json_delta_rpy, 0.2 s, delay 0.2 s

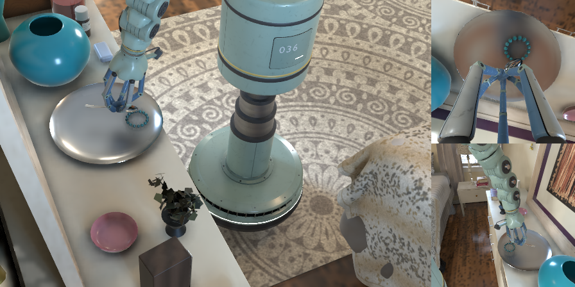R 135 -523 56, -8 -22 -97, 78 -63 8, 0, tips 0 -3 189, -10 3 180, 3 4 190, -6 8 193, -10 -3 193. Camera 1286 -854 1275, -58 32 -75, 42 90 6

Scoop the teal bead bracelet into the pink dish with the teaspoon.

{"arm": {"position": {"x": -3.6, "y": 5.5, "z": 2.6}, "rotation": {"roll": -4.2, "pitch": 3.2, "yaw": -5.5}, "grip": 0.03, "thumb": {"thumb_x": 0.0, "thumb_y": 3.4, "thumb_z": -0.2}, "index": {"index_x": 5.6, "index_y": -2.0, "index_z": 1.6}, "middle": {"middle_x": -4.1, "middle_y": -5.6, "middle_z": -3.5}, "ring": {"ring_x": 3.6, "ring_y": -4.6, "ring_z": -3.2}, "little": {"little_x": 4.5, "little_y": 1.7, "little_z": -2.2}}}
